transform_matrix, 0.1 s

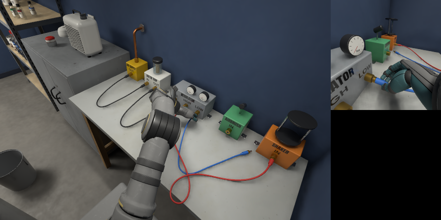R 603 186 48, 64 -1 -77, 0 -100 1, 5, tips 4 33 103, 19 49 104, 4 52 104. Base. Camera 61 -100 651, 55 47 -69, 67 -74 3
matrix: 0.772 0.002 0.636 0.603 0.007 -1.000 -0.005 0.186 0.636 0.009 -0.772 0.048; gripper: 0.005; thumb: 0.004 0.033 0.103; index: 0.019 0.049 0.104; middle: 0.004 0.052 0.104
base: 0.000 0.000 0.000

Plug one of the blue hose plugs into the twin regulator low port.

matrix: 0.767 0.005 0.641 0.615 0.009 -1.000 -0.003 0.186 0.641 0.008 -0.767 0.047; gripper: 0.000; thumb: 0.014 0.046 0.100; index: 0.017 0.045 0.102; middle: 0.004 0.046 0.101
